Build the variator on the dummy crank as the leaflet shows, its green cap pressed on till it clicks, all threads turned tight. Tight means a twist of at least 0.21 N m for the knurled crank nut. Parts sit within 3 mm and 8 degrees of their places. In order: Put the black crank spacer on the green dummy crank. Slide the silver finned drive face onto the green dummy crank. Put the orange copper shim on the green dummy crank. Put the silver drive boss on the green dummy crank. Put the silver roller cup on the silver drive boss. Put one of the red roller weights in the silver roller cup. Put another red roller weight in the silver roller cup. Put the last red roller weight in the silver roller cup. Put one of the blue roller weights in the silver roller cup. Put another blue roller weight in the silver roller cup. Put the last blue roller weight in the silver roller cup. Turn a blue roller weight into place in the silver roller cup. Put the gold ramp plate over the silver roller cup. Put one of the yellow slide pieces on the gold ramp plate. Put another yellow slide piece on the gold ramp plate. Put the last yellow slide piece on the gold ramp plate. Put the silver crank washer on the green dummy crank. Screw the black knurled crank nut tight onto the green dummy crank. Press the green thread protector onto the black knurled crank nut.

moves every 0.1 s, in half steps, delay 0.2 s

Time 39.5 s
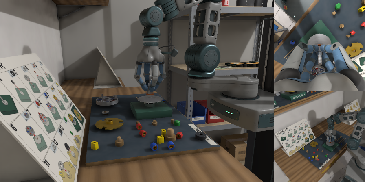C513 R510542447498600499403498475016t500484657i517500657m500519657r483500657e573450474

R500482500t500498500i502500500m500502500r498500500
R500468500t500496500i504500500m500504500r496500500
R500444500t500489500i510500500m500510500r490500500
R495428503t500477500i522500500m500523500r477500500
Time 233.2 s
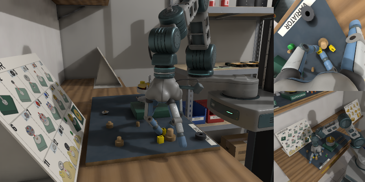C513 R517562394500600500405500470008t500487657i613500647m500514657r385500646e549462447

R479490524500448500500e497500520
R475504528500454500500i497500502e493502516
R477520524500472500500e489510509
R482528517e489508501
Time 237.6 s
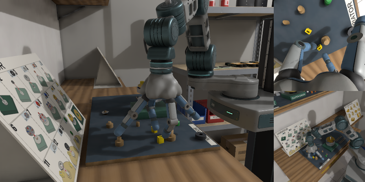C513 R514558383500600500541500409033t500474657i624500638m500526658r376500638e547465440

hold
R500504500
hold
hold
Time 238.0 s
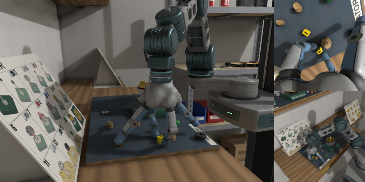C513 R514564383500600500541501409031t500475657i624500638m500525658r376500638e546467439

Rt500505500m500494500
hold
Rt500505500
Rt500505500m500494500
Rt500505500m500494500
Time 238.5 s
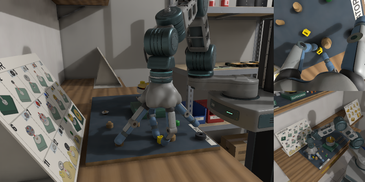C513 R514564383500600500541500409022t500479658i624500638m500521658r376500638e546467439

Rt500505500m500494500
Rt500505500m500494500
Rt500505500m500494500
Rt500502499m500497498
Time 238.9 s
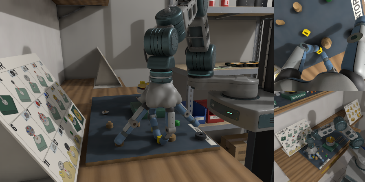C513 R514564383500600500541500409011t500485658i624500638m500515658r376500638e546467439

Rt500504497i498500502m500493495r502500502
Ri495500505r505500504
Rt500506498i493500506m500491496r506500506
R501498502t500505498i494500505r506500505
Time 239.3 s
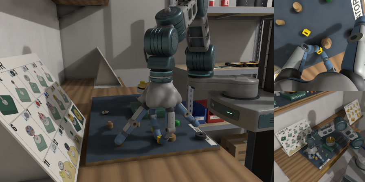C513 R514564383500600500541500409008t500486657i623500639m500513658r377500639e546467439

R500486500i495500504r507500505
R500476496i495500504r505500504
R496476477i495500503r505500504e498510492
R491486459r505500503e492516474
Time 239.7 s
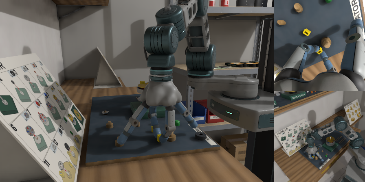C513 R514562383500600500541500409008t500487658i616500645m500513658r385500646e546466439

R491506464r501500501
R494524478i495500503
R498524492r501500501
R499514498r499500499
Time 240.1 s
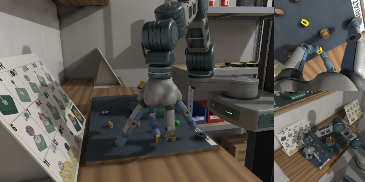C513 R512561376500600501541501409008t500487657i612500648m500513658r389500648e545469435

R502506499r498500498
hold
Ri499500501r501500501
Rr505500503
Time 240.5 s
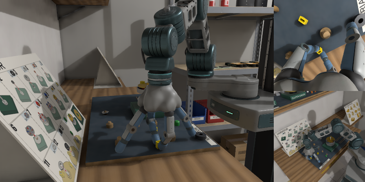C513 R512564376500600500541500409008t500487657i608500650m500513658r388500648e544470434

Rt500504498m500494497r504500503
Rt500501499m500498499r500500499
Rt500499500i501500499m500501500r496500497
Rt500497500m500503500
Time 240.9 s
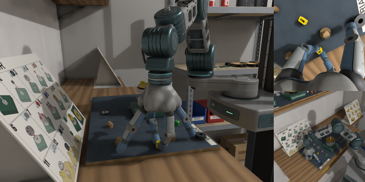C513 R512564376500600500541500409008t500486658i607500651m500513658r390500650e545470434

Rt500495500m500505500
Rt500488500i508500495m500512499r494500496
Rt500491500i511500492m500509499r492500494
Rt500495500i512500491r492500493
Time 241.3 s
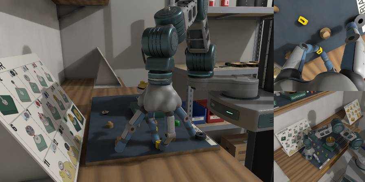C513 R512564376500600500541500409016t500482657i608500650m500517658r387500647e545470434

Ri509500492r494500495
Ri506500495
R500498500i504500497r498500498
R500484500
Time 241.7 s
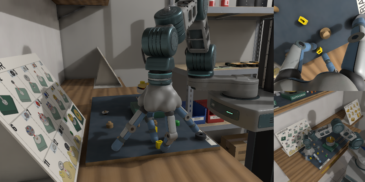C513 R512564376500600500541500409031t500475658i621500641m500525657r378500640e545470434

R500468500i501500499r499500499
R500464500
R498470501
R498482501
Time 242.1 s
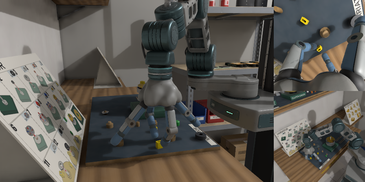C513 R512560376500600500541500409031t500475658i624500638m500525657r377500639e545469434

hold
R500500500
hold
hold
hold
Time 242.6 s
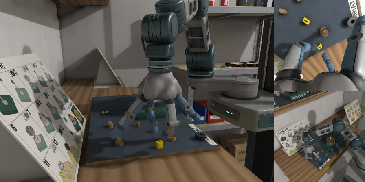C513 R512556376500600500541500409031t500475658i624500638m500525657r376500639e546468435

Rt500497501i499500501m500503501r501500500
Rt500480506i492500507m500520506r508500507
Rt500457506i481500514m500544506r519500513
Rt500443501i474500517m500559501r526500517
Rt500453495i476500513m500551495r524500513
Rt500470493m500533493
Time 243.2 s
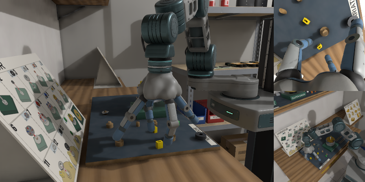C513 R512557376500600500541500409086t500446664i613500647m500551664r387500647e546468435

Rm500515495r507500503
Rt500495498
hold
R500494500t500512500i487500501m500489500r513500501
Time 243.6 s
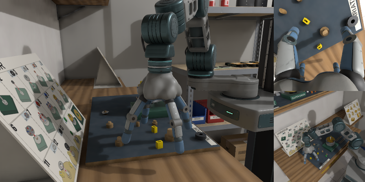C513 R512557376500600500541500409161t500407658i594500657m500592658r406500657e546468435

R500486500i487500500m500488500r513500500
R500482504500504500500t500511500i488500500m500489500r512500500
R500480512500508500500t500510499i490500499m500490499r510500499
R499482519500512500500t500511500i489500500m500489500r511500500
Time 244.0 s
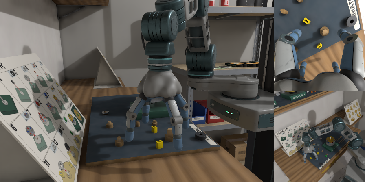C513 R512555376500600500541500409147t500418658i583500658m500583658r417500658e546467436

R499486526500518500500t500511500i488500500m500489500r511500500
R497492531499524498500t500512500i488500500m500488500r512500500
R498496538499530498500t500511500i488500500m500489500r511500500
R498502540500536500500t500511500i488500500m500489500r511500500
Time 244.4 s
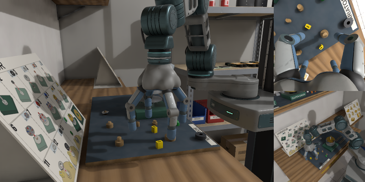C513 R512551380500600500530500405123t500430658i570500658m500571658r429500658e547465439

R500506541500538500500t500512500i488500500m500489500r511500500
R498510540500540500500t500512500i488500500m500489500r511500500
R498510540500538500500t500512500i488500500m500488500r512500500
R498510538500534500500t500512500i488500500m500488500r512500500
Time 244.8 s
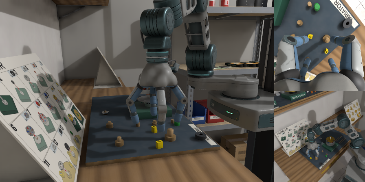C513 R511552389500600499504499400095t500444658i557500658m500559658r442500658e548462446

R499510535500530500500t500512500i488500500m500488500r512500500
R498512529502524499500t500513500i488500500m500487500r513500500
R499512523502516499500t500513500i487500500m500487500r513500500
R500510516500512500500t500513500i487500500m500487500r513500500
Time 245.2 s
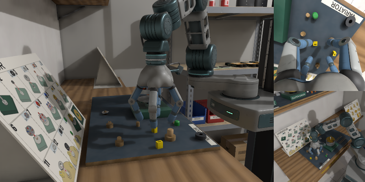C513 R511555397499600500479499402067t500459658i543500658m500545658r455500658e549461451

R500508512500508500500t500511500i487500500m500487500r513500500
R500508509500504500500t500506500i494500500m500488500r512500500
R498508505t500503500i494500500m500494500r506500500
R499506503t500502499i497500499m500497499r503500499
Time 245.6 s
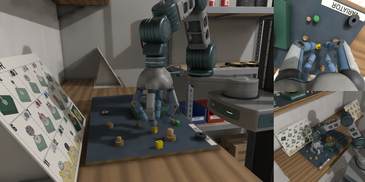C513 R511557400500600500471500404037t500474658i528500658m500530658r470500658e549460453

Rt500505498i492500497m500494497r506500497
Rt500501500i498500500m500498500r502500500
hold
Rt500498501m500501501r499500501
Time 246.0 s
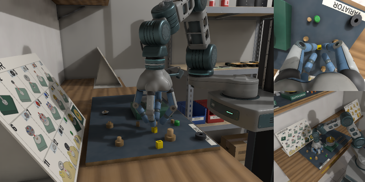C513 R511558401500600500471500404029t500477657i524500657m500525657r476500657e549461453

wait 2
R500512500500492500500
R498524501500484500500e495516498
R498528501500486500500e493518495
R499524503500492500500e494510494
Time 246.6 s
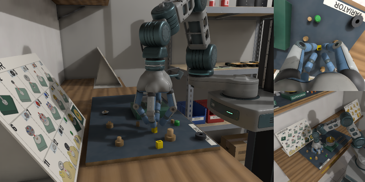C513 R511559401500600500473500404028t500477658i524500658m500523657r477500657e549461453

R502516499
hold
hold
hold
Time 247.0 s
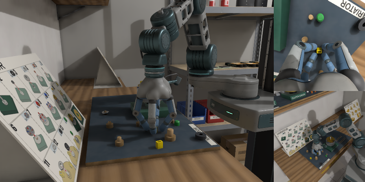C513 R511564401500600500480500402028t500477658i524500658m500523657r477500657e548463452

Rt500505500i495500500m500495500r505500500
hold
Rt500505500i495500500m500495500r505500500
Rt500506500i494500500m500495500r505500500
Ri494500500m500495500r505500500
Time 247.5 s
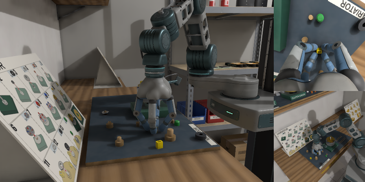C513 R511564401500600500480500402022t500480658i521500658m500521657r480500657e548463452

Rt500501499i498500499m500499499r501500499
Rt500504497i494500496m500494496r506500496
Ri493500496m500493496r507500496
Ri494500497
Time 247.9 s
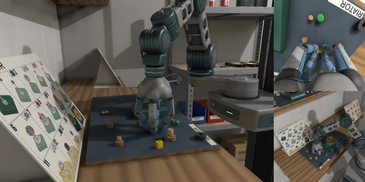C513 R511564401500600500480500402017t500483659i518500659m500518658r482500658e548463452

hold
R498496501
R498484501
R500466504500504500500
R498444522500516500500
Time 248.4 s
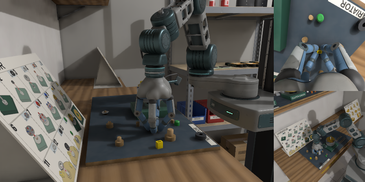C513 R511563401500600500480500402016t500483657i517500657m500518657r482500657e548463452

R495426544500532500500
R493418564500550500500
R493418573500562500500
R491420574499566498500
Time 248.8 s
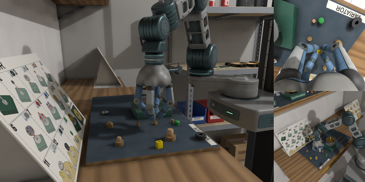C513 R510552405499600500469500405016t500483657i517500657m500518657r482500657e551459458

R491424574501566497500
R492438578502560499500
R492456578502550499500
R493480568502536499500
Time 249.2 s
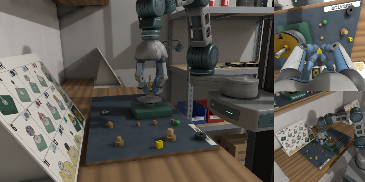C513 R508535421500600499429499430016t500483657i517500657m500518657r482500657e558454472

R493498552502522499500
R495508528
R498512513
hold
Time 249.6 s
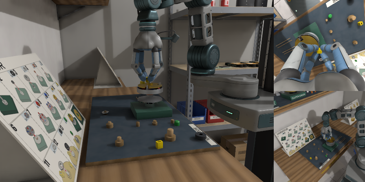C513 R507530435500600500412500452016t500483657i517500657m500518657r482500657e562452480

R500502500500500500500
hold
hold
hold
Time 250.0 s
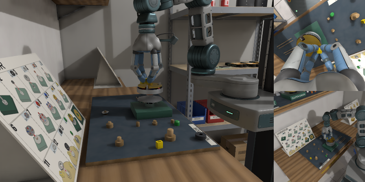C513 R507531437500600500412500453016t500483657i517500657m500518657r482500657e562452481

R500506500500502500500
R500510500500504500500
R500512500
R500512500
R500514500
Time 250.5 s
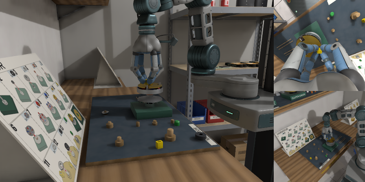C513 R507533437500600500411500455016t500483657i517500657m500518657r482500657e562452481

R499514498
R499508498
hold
hold
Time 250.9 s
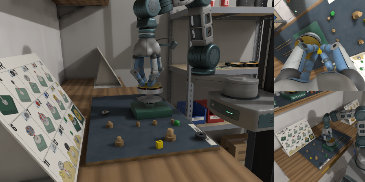C513 R507535437500600500411500455016t500483657i517500657m500518657r482500657e562452480

Rt500502500i497500499m500497499r503500499
Rt500499500i499500500m500499500r501500500
Rt500498500i502500500m500502500r498500500
hold
hold
